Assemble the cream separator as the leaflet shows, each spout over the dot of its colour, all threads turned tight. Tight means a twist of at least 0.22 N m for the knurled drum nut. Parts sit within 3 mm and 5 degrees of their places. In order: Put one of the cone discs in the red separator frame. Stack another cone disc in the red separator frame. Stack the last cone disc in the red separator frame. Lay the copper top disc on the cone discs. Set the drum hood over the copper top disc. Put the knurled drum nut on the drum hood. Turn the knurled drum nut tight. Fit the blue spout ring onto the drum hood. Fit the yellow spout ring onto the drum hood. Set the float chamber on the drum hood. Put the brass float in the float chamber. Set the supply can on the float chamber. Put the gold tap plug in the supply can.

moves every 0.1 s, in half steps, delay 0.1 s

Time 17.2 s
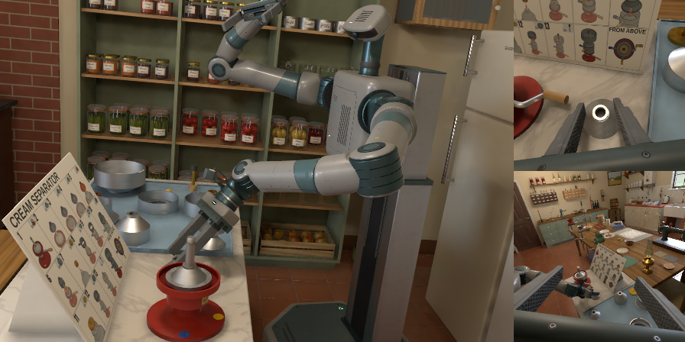C516 R490492652465533412414527544128e472532750 L464632531440573468453500588030e571557506

L501498501500500500490
L501486501500500500490e497490500
L501464501500500500490e499478499
L501430501e504466496
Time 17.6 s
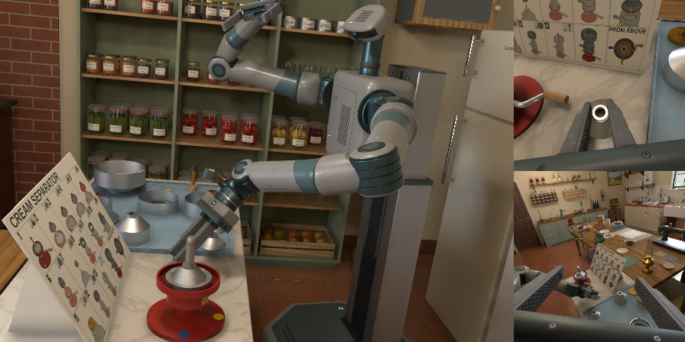C516 R490492652465533412414527544128e472532750 L464630531440573468453500588027e571556506

L503400497e509454494
L504378487500498500500
L510368470500494500500
L515370449500490500500
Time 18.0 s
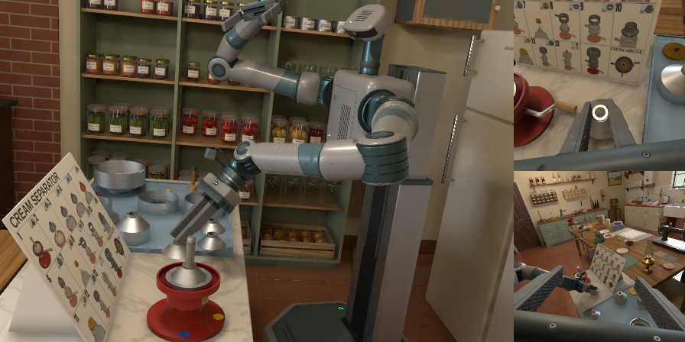C516 R490492652465533412414527544128e472532750 L465614529440573467452500588027e574548504

L521378427500486500500
L524392410500482500500
L527404396500480500500e543466492
L531416386500476500500
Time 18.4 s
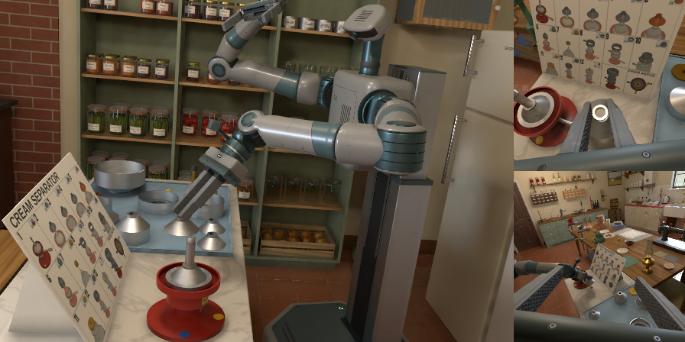C516 R490492652465533412414527544128e472532750 L468596516443573462445500583027e582543502

L534426377499476501500
L535432373499474501500
L537436372499474501500
L534446377499476499500
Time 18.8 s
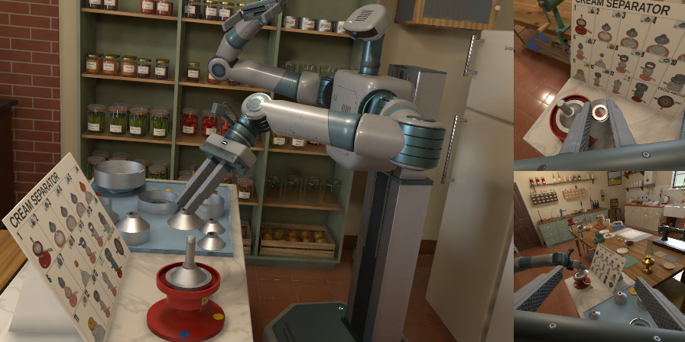C516 R490492652465533412414527544128e472532750 L473585496449573455434500575027e589540501

L531462391500478500500
L525490414499482499500e513496499
L516518442
L510538468
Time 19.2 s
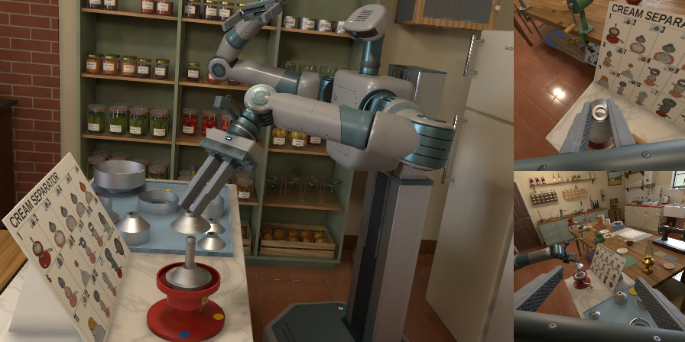C516 R490492652465533412414527544128e472532750 L477582482453573451427500568027e592540501

L506548486499496501500
L503542497
hold
hold
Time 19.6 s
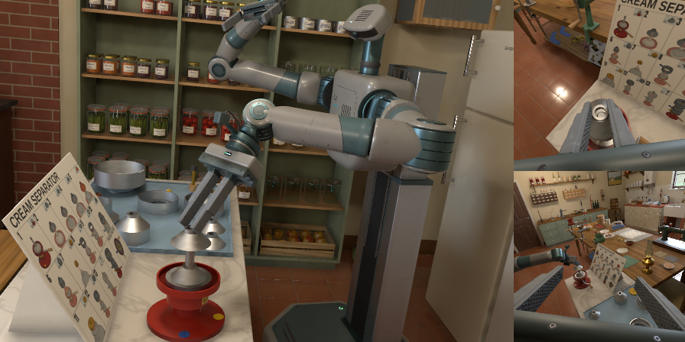C516 R490492652465533412414527544128e472532750 L477589478454573449425500566027e593541501

hold
L503498503
hold
L501498501
L501504501
L501510504499500499500
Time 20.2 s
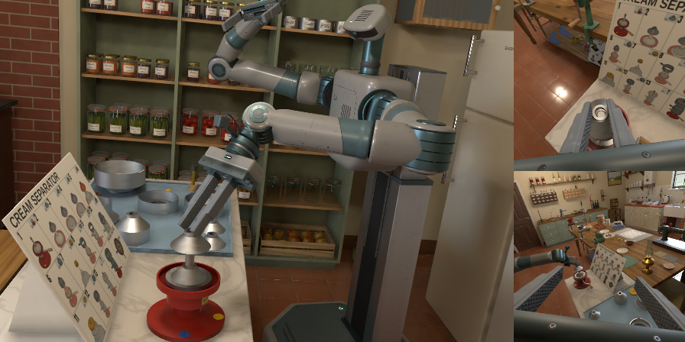C516 R490492652465533412414527544128e472532750 L478590478454573449425500567027e593542501

L501518504
L501522504
L501528501
L501532501
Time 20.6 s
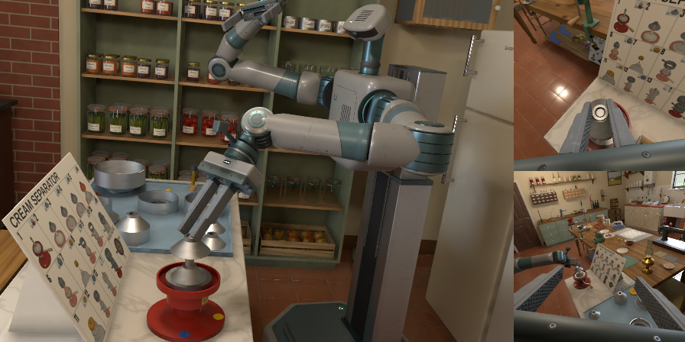C516 R490492652465533412414527544128e472532750 L478594479455573449425501566027e592543501

L501540501
L503544503
L503546503
L501542504
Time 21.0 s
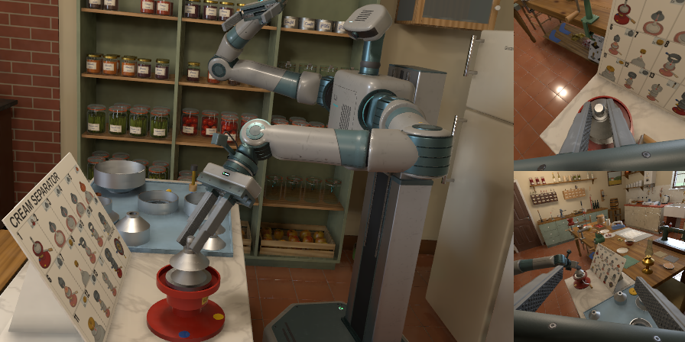C516 R490492652465533412414527544128e472532750 L478601479455573449425501566027e592545501

L500534503
L500524503
L501514501
hold
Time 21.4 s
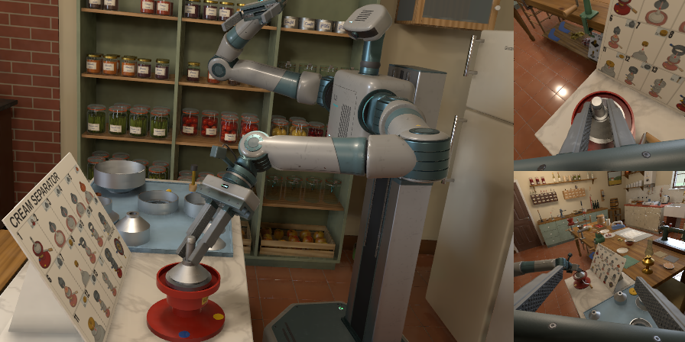C516 R490492652465533412414527544128e472532750 L477606479455573449425501566027e592546501

hold
hold
L503500503500500500515
hold
hold
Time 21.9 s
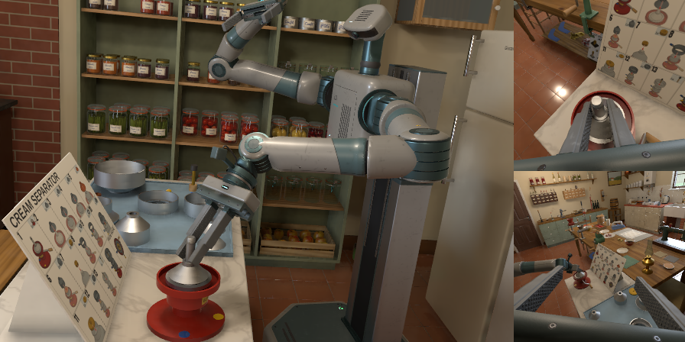C516 R490492652465533412414527544128e472532750 L477606479455573449425500566028e592546501

hold
L504494504
L513480516
Re500502500 L524462530500502500508e516484499
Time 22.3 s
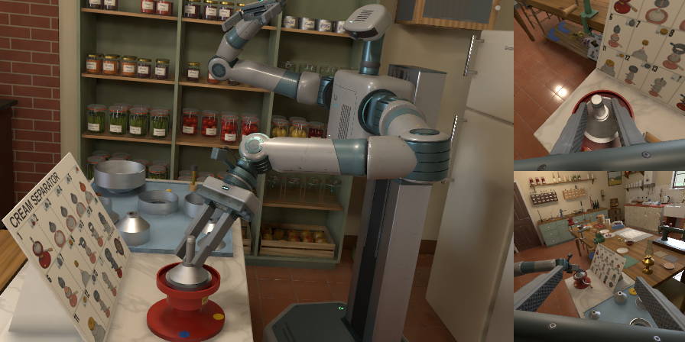C516 R490492652465533412414527544128e472532750 L478606479455573449425500566042e592546501

L533452563501508499500
L540452592503516497500
L534476623503526494500
L524498639503536492500
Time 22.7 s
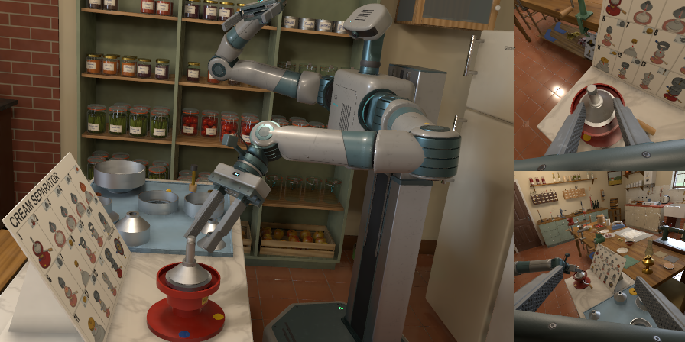C516 R490492652465533412414527544128e472532750 L483599491452574453430500572050e598544500

L518520650504542490500
L514528654506546489500
Re500504500 L514530657506546489500e486500500
L515532659504546490500e475498503
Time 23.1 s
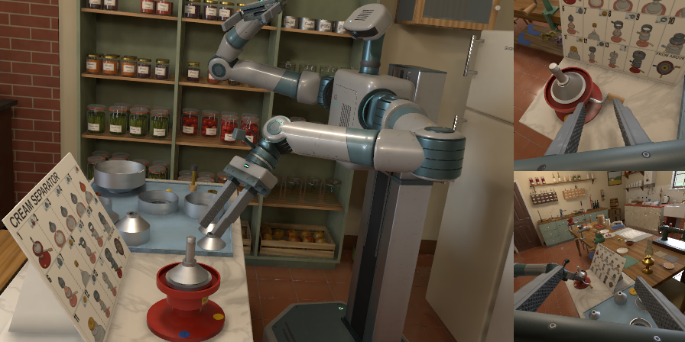C516 R490492652465533412414527544128e472532750 L485602511447577464446502584050e598545500

L515532659504546490500
L515532659504546490500
L517532657506546489500
L518532656506546489500
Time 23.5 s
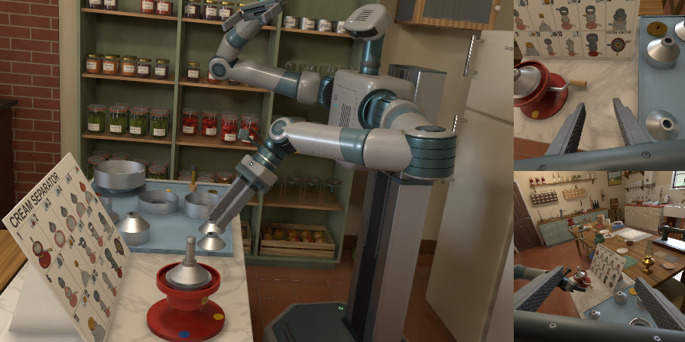C516 R490492652465533412414527544128e472532750 L488608539444581481472503596050e593545501

Re500504500 L518530653506546489500e439502509
L518530647504544490500e433500509
L516522625504538493500
L513518596504530493500
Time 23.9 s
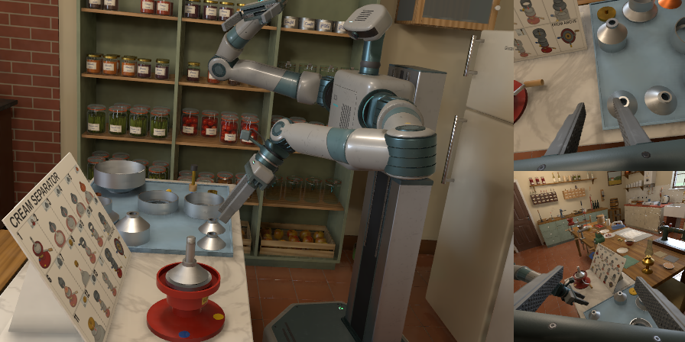C516 R490492652465533412414527544128e472532750 L490613562446584496495502600050e583545502

L509510561
hold
hold
hold
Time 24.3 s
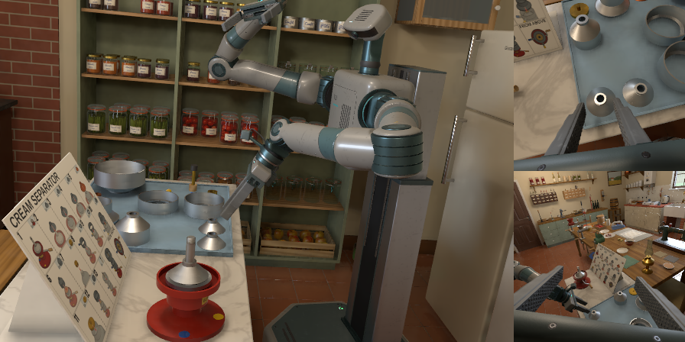C516 R490492652465533412414527544128e472532750 L491615570448585501503500600050e579546503

L501498501
hold
hold
hold
L500498500
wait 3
L491516503
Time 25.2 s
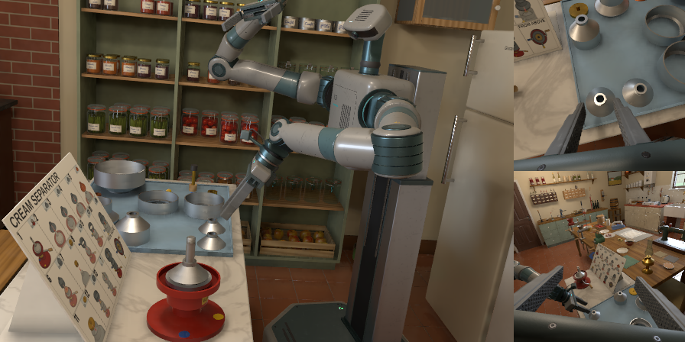C516 R490492652465533412414527544128e472532750 L491615569448585502503500600050e579546503

L480534503
L469554503
L463562502
L466556502
